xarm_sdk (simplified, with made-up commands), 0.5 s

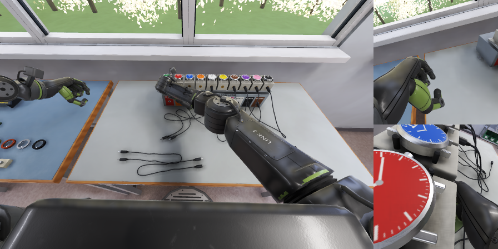R 590 2 31, 32 0 -95, -11 -99 -3, 0, tips 14 37 105, 18 57 108, 7 45 63, -10 43 56, -22 42 51. L 463 418 193, 15 -40 -90, -98 -18 -8, 13, tips 17 -27 106, 17 -67 108, 7 -44 75, -10 -40 66, -21 -39 59. Base. Head 1 56. Camera 89 5 559, 57 1 -82, 2 -100 0
right.set_servo_cartesian([590.2, 2.3, 31.3, -178.0, -18.5, -6.9])
right.set_gripper_position(0)
right.move_thumb(13.8, 37.3, 104.9)
right.move_index(18.4, 57.4, 107.5)
right.move_middle(6.7, 44.9, 63.0)
right.move_ring(-10.2, 43.0, 56.1)
right.move_little(-22.0, 41.8, 50.6)
left.set_servo_cartesian([463.0, 418.4, 193.0, -175.1, -24.9, -81.6])
left.set_gripper_position(117)
left.move_thumb(17.1, -27.2, 106.5)
left.move_index(17.4, -67.0, 107.7)
left.move_middle(6.5, -43.9, 74.5)
left.move_ring(-9.8, -40.0, 66.4)
left.move_little(-21.1, -38.6, 59.3)
base.move(0.0, 0.0, 0.0)
head.move(1.2, 55.6)

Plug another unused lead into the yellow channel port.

right.set_servo_cartesian([585.9, -0.6, 33.8, -178.1, -18.5, -6.0])
right.set_gripper_position(43)
right.move_thumb(13.3, 31.9, 105.9)
right.move_index(17.5, 62.2, 107.7)
right.move_middle(6.7, 45.0, 63.0)
right.move_ring(-10.5, 42.4, 55.9)
right.move_little(-21.6, 41.8, 50.5)
left.set_servo_cartesian([466.6, 418.9, 191.3, -175.2, -24.9, -81.6])
left.set_gripper_position(119)
left.move_thumb(17.2, -27.0, 106.5)
left.move_middle(6.5, -43.9, 74.7)
left.move_ring(-9.9, -39.8, 66.3)
left.move_little(-20.9, -38.6, 59.3)
base.move(0.5, 0.1, 0.0)
